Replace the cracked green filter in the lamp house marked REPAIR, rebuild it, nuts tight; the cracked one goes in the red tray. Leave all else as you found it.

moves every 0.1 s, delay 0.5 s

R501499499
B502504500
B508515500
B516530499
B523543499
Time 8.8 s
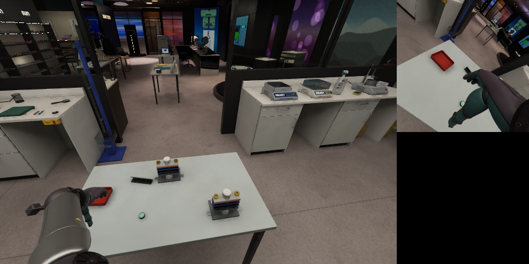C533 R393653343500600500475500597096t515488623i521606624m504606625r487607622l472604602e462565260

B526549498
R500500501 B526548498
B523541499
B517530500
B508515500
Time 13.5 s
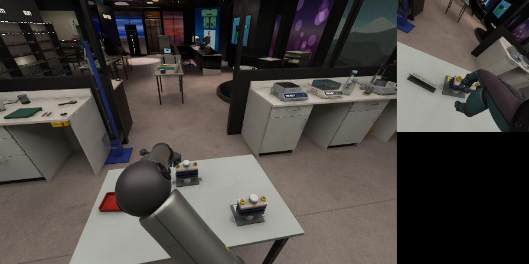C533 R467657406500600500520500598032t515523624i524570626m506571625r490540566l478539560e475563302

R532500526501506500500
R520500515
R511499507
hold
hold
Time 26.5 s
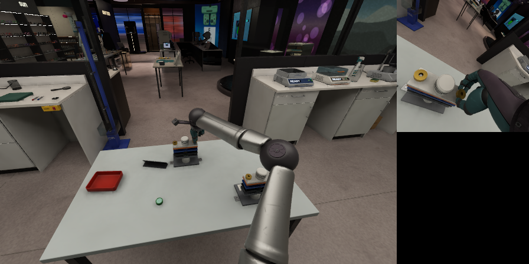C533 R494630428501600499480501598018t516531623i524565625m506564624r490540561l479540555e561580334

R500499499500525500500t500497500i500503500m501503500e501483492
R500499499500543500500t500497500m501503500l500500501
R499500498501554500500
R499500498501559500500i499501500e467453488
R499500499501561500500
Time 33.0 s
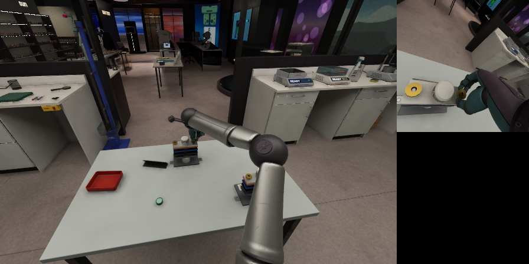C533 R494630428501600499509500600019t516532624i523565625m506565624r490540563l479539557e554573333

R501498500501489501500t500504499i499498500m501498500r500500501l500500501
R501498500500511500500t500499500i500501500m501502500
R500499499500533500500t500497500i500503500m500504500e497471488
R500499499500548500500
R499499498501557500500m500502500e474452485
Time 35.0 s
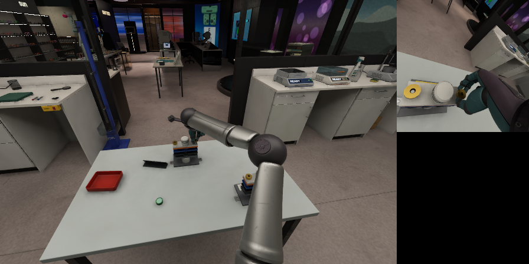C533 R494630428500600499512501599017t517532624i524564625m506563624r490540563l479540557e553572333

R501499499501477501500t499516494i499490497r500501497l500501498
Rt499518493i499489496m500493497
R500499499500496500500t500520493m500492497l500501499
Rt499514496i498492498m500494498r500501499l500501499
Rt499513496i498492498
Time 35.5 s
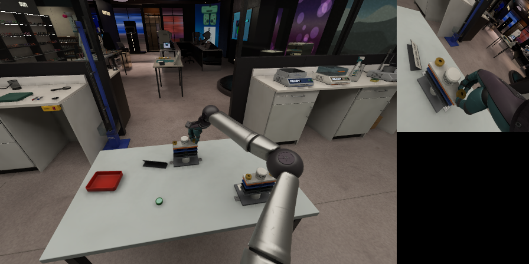C533 R494629428501600500438501579017t517532624i523565625m505563624r490541559l479540554e564587337

R501499499500501500500t499511497i499494499m500496499
R501499499500508500500t500505498i500497499m500498499e502497498
R501499499500518500500t500499500i501501500m500501500r500499500
R500499499500534500500t500497500i500503500m500503500l500500501
R500499498500547500500t500497500i500503500m500503500e489458484
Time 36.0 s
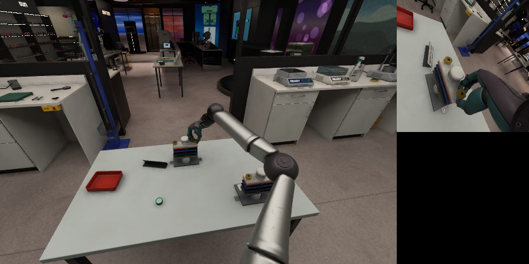C533 R494629428500600500424500564018t516531624i524565625m506564625r490542556l478541551e564592339

R499499498500556500500
R498499498501561500500e460455489
R498499499501563500500
R499498500501563500500t499501500i499497500m500497500r500499507l501498506e443478504
R500498500501554500500t499503501i499496501m500496501r500499510l501497508
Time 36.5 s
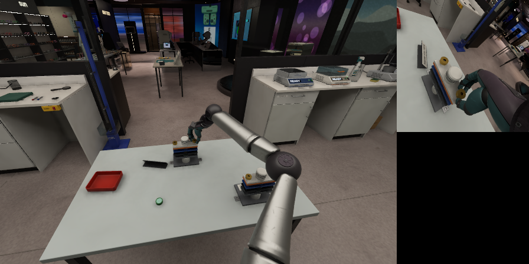C533 R494630428500600500442500582023t516529624i525567625m506566625r490542556l478542551e563584335

R500498500501541500500i499496500l501498507
R500499499501518500500t501500500i500499500m500499500
R500499498500496500500t502510497i499496498m500496498r500500499l500500499e503502500
R501500498500472500500t503519493i499492497m500492496r500500497l501500497e528502495
R501500498499453500500t502524491i498489496m499489495
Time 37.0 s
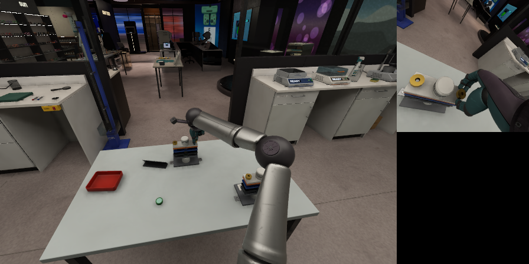C533 R494630428500600499528501596024t515528624i524567625m506567625r490541560l478540555e544570334

R502499499500442500500t501522492r500500497l501501497e553516496
R502499499500438500500t501522492i498487496m500489495r500500497
R502499500500438500500m500489496l501500498e546544509
R502498500500438501500r500500497l500500498
R502499500500446501500l500500498
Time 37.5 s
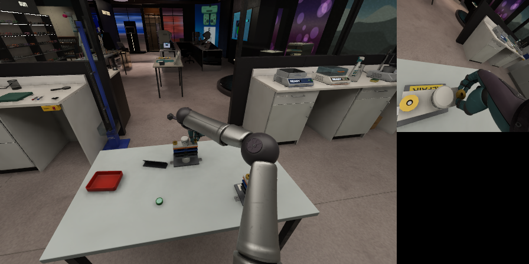C533 R494629428500600500540500592019t516530624i523565625m506564625r490540564l479539558e543570334

R502499499500457501500t501521493i498488497m500490496
R501499499501477501500t500510497i499494498m500496498
R500499499500499501500t500499500i500499500m500501500r500500501l500500501e501505502
R499499498500523501500t500498500i500502500m500503500e499478490
R499499498500543500500t500496500i500503500m500504500e485446478
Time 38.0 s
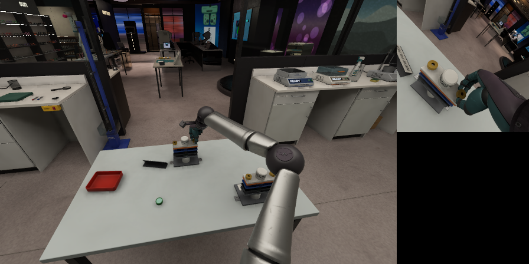C533 R494629428501600499447501585018t516531623i524564625m505563625r490540560l479540554e564586336

R499499498500555500500
R500499498501560500500t500498500
R500499499501562500500l501500500
R500498500501563500500t500499500m500501500r500500502l500500502
R499498500501558500500t500503501i500496501m501496501r500500506l500499505
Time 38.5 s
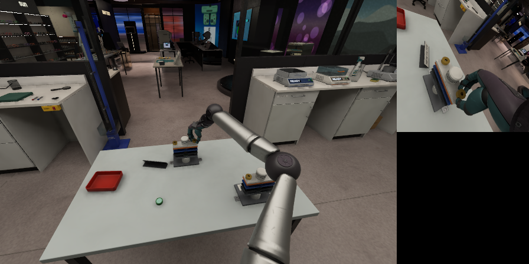C533 R494629428500600500437500578022t515529624i524566625m505565625r491540560l479540554e563584335

R499498500501547500500e454501509
R499498499501528500500i500495500
R500499499500505500500t500503499m500498499
R501500499500481500500t501513496i499493498m500494497r499500498l501501499
R502500498499459500500t502521492i498489496m499490495r500500497l501500497e539500493
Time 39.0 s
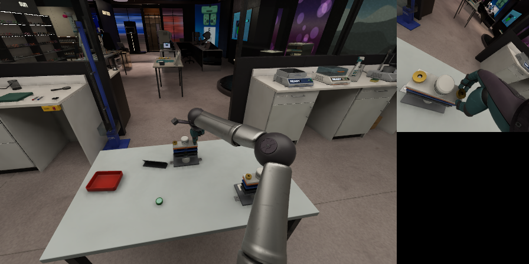C533 R494630428500600499521501598026t515527624i524568625m505568625r491540561l479540555e541565330

R502500498500446500500t502524492i498488496m499489496
R502499499500440500500m499489496r500500497l501500497e558521501
R502499499500438500500t501522492i498487496r500500497
R502499499500438500500t501521492l501501498e549551518
R502499500500441501500t500519493i498488496m501490496r500500497l500500498
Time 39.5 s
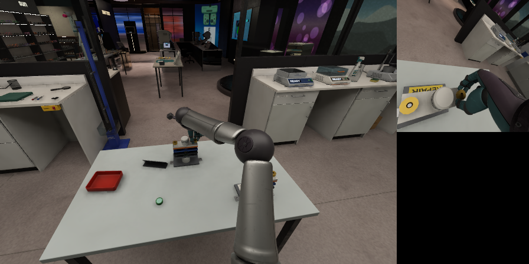C533 R494629428500600500538500592019t516530624i524564626m506564625r490540565l479539559e540565330

R502499500500452501500
R502499500500468502500t500512496i499492497m500494497l500500499
R501499499500491501500t500503499i500498499m499499499r500500501l500500501
R501499499500513500500t500499500i500502500m499502500
R500499498500536500500t500497500i500504500m499504500e492466484
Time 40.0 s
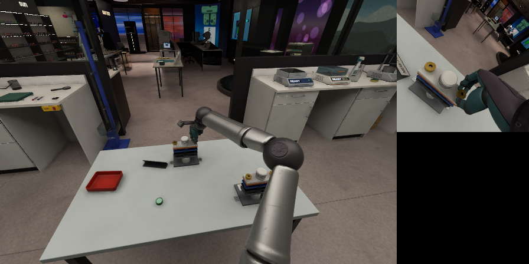C533 R494629428502600500453501588017t516532624i524564626m505563625r491540561l480540555e561579334

R500499498501550500500t500496500i499505500m500504500
R499499498501558500500e463449481
R499498499501561500500r500500501
R499498499501563500500t499498500r500500502l500500502e442470495
R499498500501562500500t499504500i500495500m501496500r499500506l500500505
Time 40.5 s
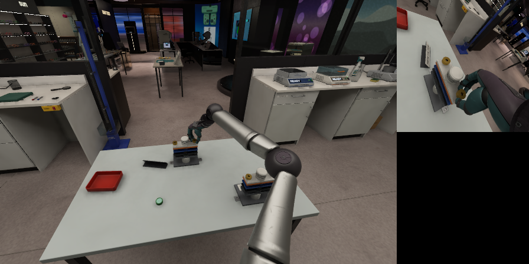C533 R494629428500600500430500571020t516530624i524565625m505564625r491540560l479539554e562585336

R499498500501552500500t499503500
R499498499501538500500
R500499499501514499500t500499500i501500500m500501500
R500499498500491499500t501508498i500496499m500497499r500501499l500500499e508500499
R501500499500466500500t502518495i499492498m500492497r500500497l501500497
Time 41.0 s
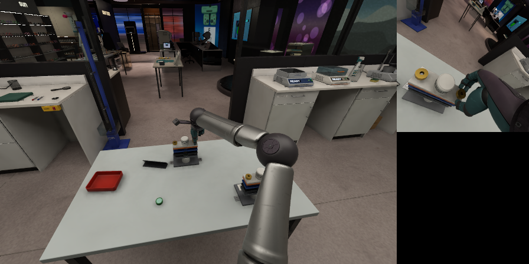C533 R494630428500600499504501600028t516526624i523570625m505568625r491540561l479539555e547566329

R502500499499450500500t502524492i498488496m499489495e549504494
R502499499500441500500r500500497
R502499499500438500500t501522492i498488496m500489496r500500497l501500498e558531506
R502499499500438501500t500521492l501500498
R502499500500439501500r500500497l500500498
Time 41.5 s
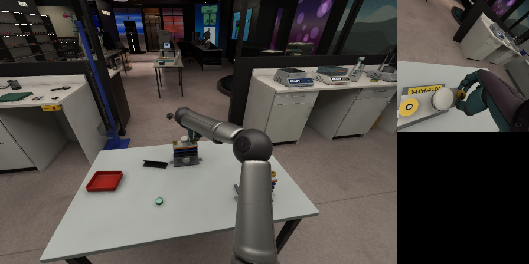C533 R494629428501600500543500590021t515529624i524565625m506565625r490540566l478539559e538564330

R502499500500447501500r500500497l500500498e525553522
R501499500500459501500
R501499499500475501500r500501497l500501498
R501499499500487501500
hold
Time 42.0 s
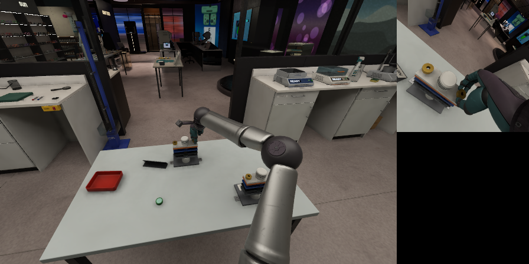C533 R494629428501600500468501595017t517532623i524564625m506564624r490540562l479539556e556572331

Rt499521492r500501499l500501498
hold
R501499499500501500500t499518494i498489497m499491496l500501499
R501499499500508500500t500508498i499496499m500496499l500500501
R501499499500517500500t500499500i500501500m500501500r500499500
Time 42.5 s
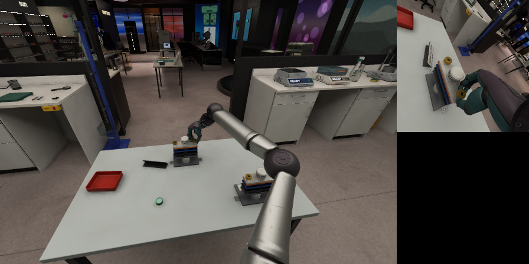C533 R494629428500600500422500563017t517532623i524564625m506564625r490541558l478540553e562588338

R500499499500532500500t500497500i500503500m501503500
R499500498500546500500t500496500i500504500m500503500e478447477
R499500498500556500500m500502500
R498499498501560500500i500501500r500500501l501499501
R499498499501562500500t500499500m500501500r500500502e440463488
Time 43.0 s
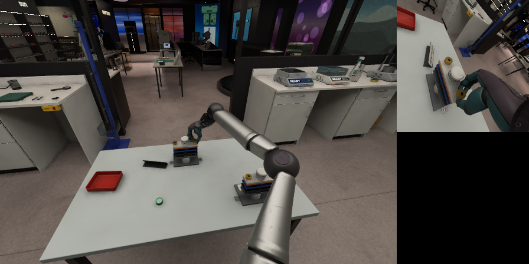C533 R494629428500600500425500566018t516531624i524565625m506564625r490541557l478541552e563586336

R499498500501564500500t500499500
R499497500501559500500t499503501i500495500m500496500r500500508l501499507
R499497500501548500500t499503501e455505510
R499498499501527499500i500495500m500496500
R500500498500502499500t500502499i499500500m500500499
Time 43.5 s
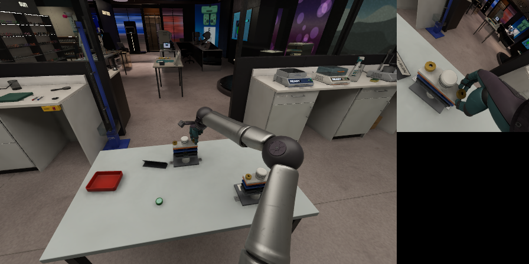C533 R494630428500600499478501598026t516527624i524569625m506567625r490540557l478541552e552567329

R501500498500477499500t501511496i499496498m500496498r500500499l500500499
R502500498499455500500t502520493i498492497m499491496r500500497l500500497e542497492
R502500498499443500500t502523492i499488496m499489496
R502500499500438500500r500500497l501500497e562520502
R502499499500438501500i498487496m500490496r500500497l501501498
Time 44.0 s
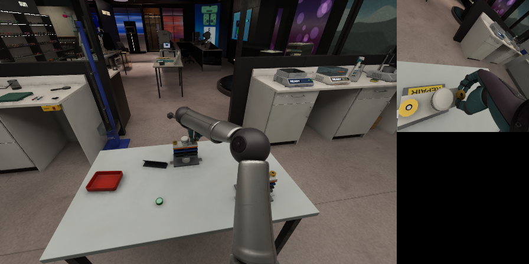C533 R494629429500600500552500585022t515528625i524564625m506565625r490540566l479539559e531563330

R502499500500438501500t500521492l501501498
R502499500500441501500r500500497l500500498e540558524
R502499500501450501500
R502499500500464502500t500515495i499491497m500493497l500500499
R501499499500488501500t500504499i500497500m500498500r500500501l500501500
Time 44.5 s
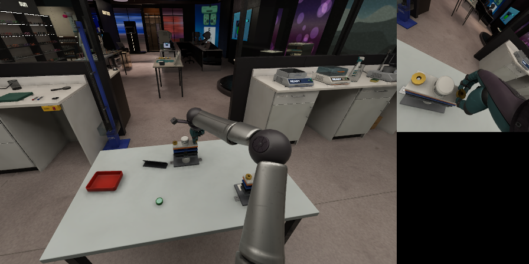C533 R494629428502600499487501599017t516532623i524564625m505563624r490540562l479539556e551567329

R501499499500511501500t500499500i500501500m500501500l500500501
R500499498500535500500t500497500i500504500m500504500
R500499498500549500500e478452478
R499499498500557500500
R499499499501560500500
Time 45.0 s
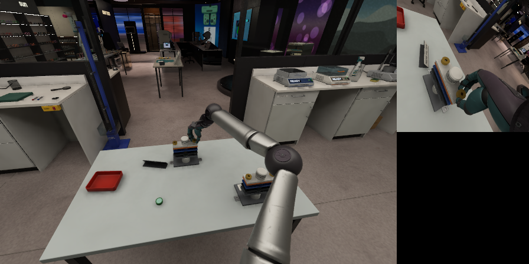C533 R494629428501600500424500566018t516531624i524565625m506564624r491540559l479540554e561585336

R499498500501563500500t500498500e440468491
R499497500502565500500t499500501i500499501m501500501r499500506l500499505
R499497500502558500500t499502501i500497501m501497501
R499498499502545499500i500496501
R499498499501522499500t500504500i500495500m500495500
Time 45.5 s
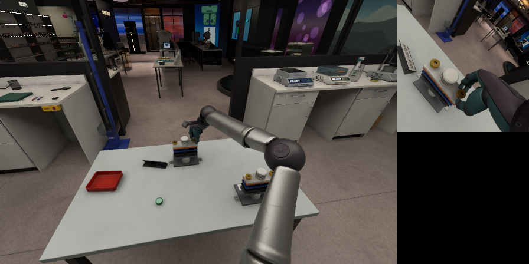C533 R494629428501600499464501593025t516528624i524568625m506567624r491540561l479540555e555570330

R500499499500498500500t501504499i500497499m500499499r500501500e502502502
R501500499499472500500t502513496i499494498m499496498r500501498l501501498e527498496
R502500498499452500500t503522492i498491496m499492496r500500497
R502500498499441500500t502524491i498489496m499490496r500500497l501500497e557507496
R502499499500438500500r500500497l501500497
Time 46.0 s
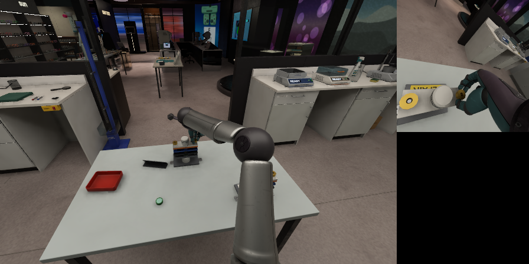C533 R494629428500600500547500588023t515528625i524566626m507566625r490540566l478539560e532562329

R502499500500438501500t500522492i498486496m500489496r500500497e560539513
R502498500501438501500r500500497l500500498
R502498500500442501500r500500497l500500498
R502499500500452501500i498487496l500500498
R501499500500469501500t500514496i499492498m500494498
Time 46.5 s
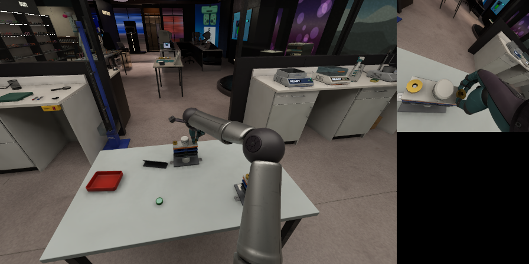C533 R494629428501600499502501600017t516532623i524565625m505564624r490540563l479539557e547564328

R501499499500493501500t500502500i500499500m500499500r500500501l500500501e503511505
R500499499500517501500t500498500i500502500m500502500
R500499498500538500500t500497500i500504500m500504500
R500500498500551500500t500497500i500504500m500504500e474450477
R499499498500558500500t500498500m500503500
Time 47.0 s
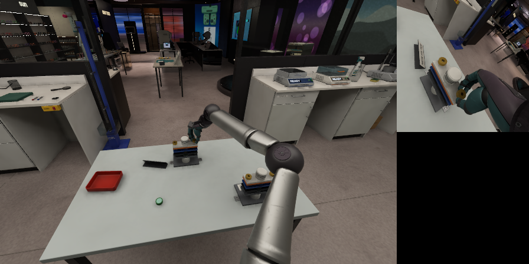C533 R494629428501600500428501569017t516532624i524564625m505563624r490540559l479539554e561583336

R499499499501561500500t500497500m500501500r500500501l501500501e446457484
R499498499501563500500t499498500r500500502l500500502
R499498500502564500500t499504500i500494500m501496501r500500505l500500505
R499497500502555500500e446500508
R499497500501542499500i500494500m501496500
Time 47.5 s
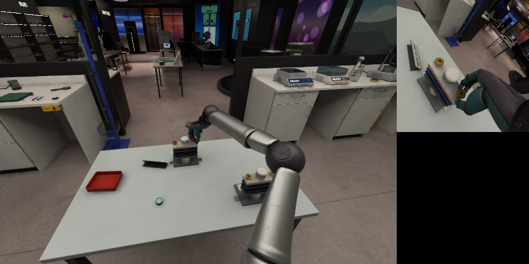C533 R494629428501600499459501591025t516528624i524569626m505567625r490540561l478539555e554569330

R500498499500517499500t500504499i499498499m500499499l501500500
R500499498500493499500t502514496i499494498m500495497r500500498l501500498
R502500498500467500500t503523492i498490496m499491496r500500497
R502500498499450500500t503524491i498488496m499489495l501500497e549499493
R502499499499440500500t503524491i498487496m499488496r500500497
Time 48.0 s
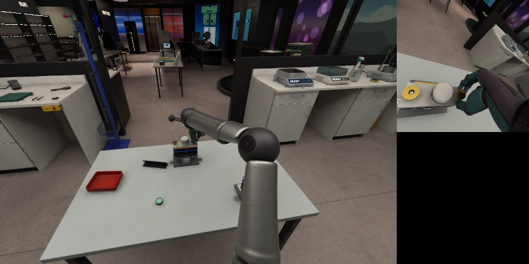C533 R494629428500600500544500590022t515528624i524565626m506565626r490540565l478539560e532563329

R502499499500438500500t502523492m500489496r500500497l501500497
R502499500500438501500t500522492e559541514
R501499500500438501500r500500497l500500498
R501499500500444501500l500500498
R501499500501455502500
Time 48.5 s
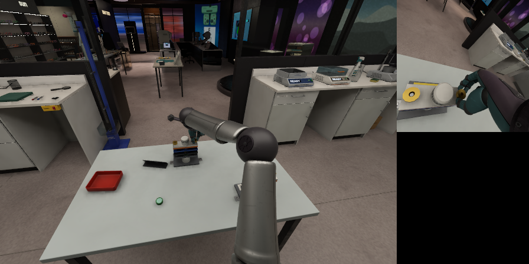C533 R494629428500600500525500597018t516531624i524564625m506564624r490540563l479539558e538561327

R501499499501469501500t499521492m500491496r500501498l500501498
hold
R501499499500493500500t498520493i498488496m500492497
Rt498519493r500501499l500501499
hold
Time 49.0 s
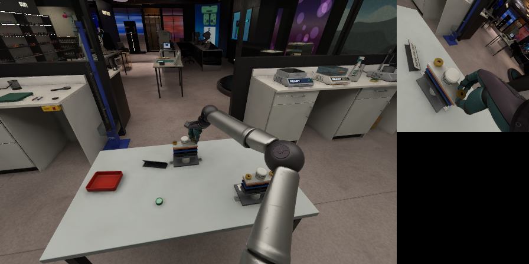C533 R494629428501600499440501580017t517532624i524564625m506563625r490540559l479539554e559577333

Rr499501499l500501499
R500499499500505500500t500509497i499494498m500495498e501499499
R500499499500514500500t501500500i499500500m500499500r500499500l500499501e501490494
R500499498500528500500t501498500i500502500m500502500l500499501
R500499498500543500500t501497500i500504500m500504500
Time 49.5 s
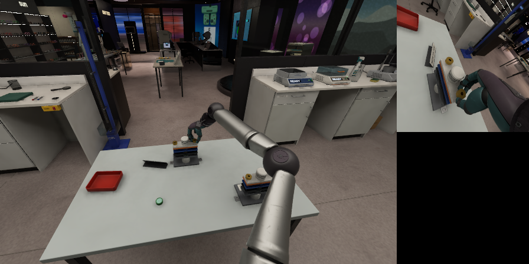C533 R494629428500600500420500560017t516532624i524564625m506564625r490541557l479541552e561585337

R499500498500554500500t500497500i500504500m500504500e469447476
R499499498500559500500m500503500
R498499499501561500500t500497500m500501500r500500502l501500502e443460486
R499498500501564500500t500498500m500501500r500500504l500500503
R499497500502563500500t499504500i499494500m500495500r500500509l501499507e439491504
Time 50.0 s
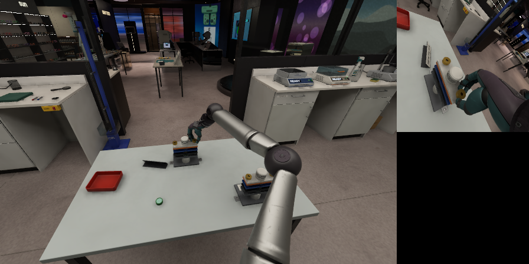C533 R494629428500600500434500575022t516529624i524566626m506565625r490540557l478541552e560577333

R499497500502553499500t499504501
R499498499501537499500i500494500
R500499499500512499500t501500500i500499500m501500500
R501499498500488500500t501510497i499495498m500496498r500500498l500500499
R502500498499463500500t502519493i498491496m500492496r500500497l500500497
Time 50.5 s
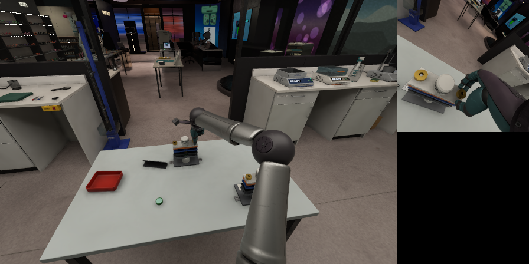C533 R494630428500600499507501600028t516526624i524569626m506569625r490540559l478540554e543562327

R502500498499447500500t502523491i498489496m499489495e551501493
R502500499499439500500i499488496r500500497
R502499499500437500500t501522492i498486496m500489496r500500497l501501498e563529508
R502498500501438501500l501501498
R502498500501439501500r500500497l501501498
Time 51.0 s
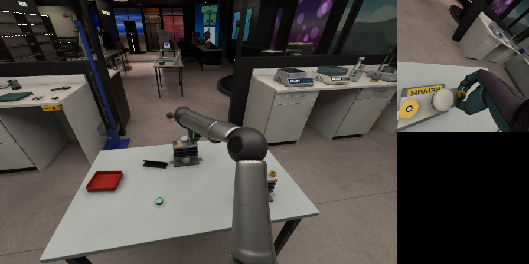C533 R494629428500600500544500590020t515530624i524564625m506564625r490540565l479539559e534561328

R502499500500446501500l500500498
R502499499500457501500t501520493i499488496m500490496e515547523
R502499499500479501500t500509498i499495499m500496499
R501499499500502501500t500499500i500501500m500501500r500500501l500500501
R501499498500526500500t500497500i499503500m500503500
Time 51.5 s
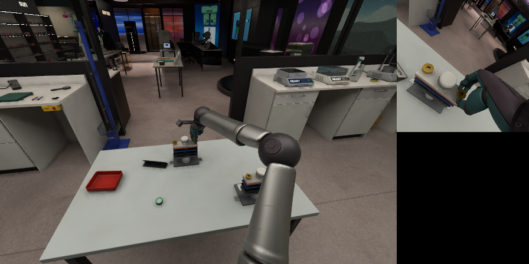C533 R494629428501600500459501591017t516531623i524564625m506563624r491540561l479540555e557573331

R500499498500544500500t500496500i500504500m500504500
R499500498500555500500e466448477
R499499498501559500500t500498500
R499499499501561501500t500499500r500500501
R499497500502564500500t500498500r500500502l501499502e437478496
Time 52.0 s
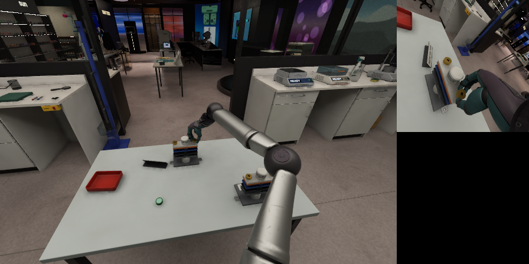C533 R494629428501600500428500569020t515530624i524565626m506565625r491540560l479540554e561580334

R499497500501561500500t500503501i500494500m500496501r499500506l500499505
R499497500501551499500
R499499499501532499500m500495500
R500499499500508499500t500502499m500499499
R501499498500483500500t501510497i499495498m500496498r500500498l501500499
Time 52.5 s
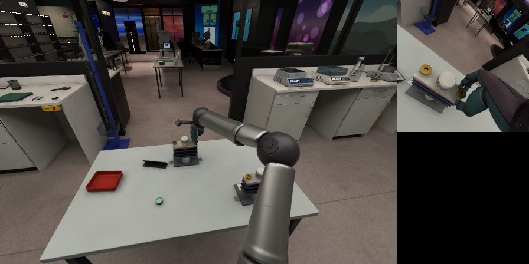C533 R494629428500600499501501600027t515527624i524568626m506568625r491540561l479540555e541562327

R501500498499459500500t502518494i498491497m500492496r500500497l501500497e538496492
R501500498500444500500t502522493i498489496m499490496
R501500499500438500500t502522492i498487496m499489496r500500497e562516501
R501499499500438501500r500500497l501500498
R502499500500438501500l501501498
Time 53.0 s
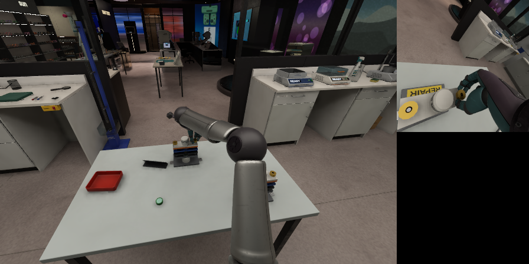C533 R494629428501600500551500586021t515528625i524564626m506565625r490540566l478539560e531562328

R502498500500439501500t501521492r500500497l500501498e545557525
R502499500501448501500t500521492l500500498
R502499499500461501500t500517494i498489496m500492496l500500498
R501499499500484501500t500507498i499496499m500497499r500500501l501500500
R501499499500507500500t500499500i500501500m500501500l501500501
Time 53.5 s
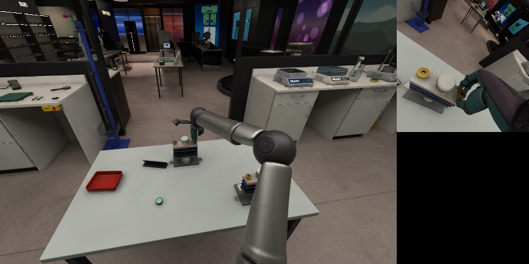C533 R494629428501600499482501598017t516532623i524564625m505563625r490540562l479539556e549565328

R500499498500531500500t500497500i500503500m500503500
R500499498500547500500t500496500i500504500m500505500l500500501e480454478
R499499498500556500500i500503500m500503500
R499499499501560500500
R499498499501562500500i500501500r500500501l500500501e439465488
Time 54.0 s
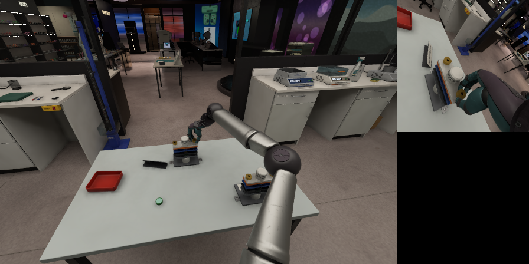C533 R494629428500600500424500565017t517531624i524564625m505563625r490540559l479540553e561583336

R499497500502564500500t499498500i499501500m501501500r500500502l500500502
R499497500502559499500t498503501i499494500m501496501r500500505l500499504e443497506
R499497500502548499500
Ri500494500m500495500
R501499499500503499500t500503499i500497499m500498499
